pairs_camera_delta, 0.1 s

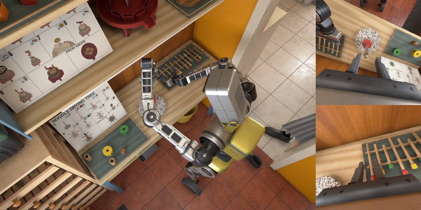R 59 -205 1639, -49 -23 84, 75 -59 28, 26. L -48 -119 1335, 4 45 89, -65 69 -32, 42. Base. Camera 1471, -2 -44 -90

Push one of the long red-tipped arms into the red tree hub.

R: position x=+0 y=+0 z=+0 rotation rx=+0.0 ry=+0.0 rz=+0.1 | L: position x=+1 y=-7 z=+3 rotation rx=+0.7 ry=+1.5 rz=+5.4 | base forward=+0 left=+0 turn_left=+0.0
